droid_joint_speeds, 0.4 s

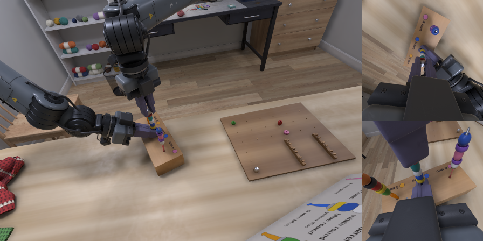R joints 9 29 -72 72 -20 15 4, 227 4 72, 6 85 -52, 100 -7 0, 4. L joints -5 9 -64 99 61 -90 26, 227 8 168, 0 0 -100, 37 -93 0, 13. Torso joints 787. Base. Camera 648 17 512, -70 14 -70, 29 95 -10

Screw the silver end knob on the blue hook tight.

[0.00, 0.00, 0.00, 0.00, 0.00, 0.00, 0.00, 1.00, -0.10, 0.11, 0.18, 0.13, -1.02, 0.02, -1.21, 1.00, 0.000, 0.000, 0.000, 0.000]
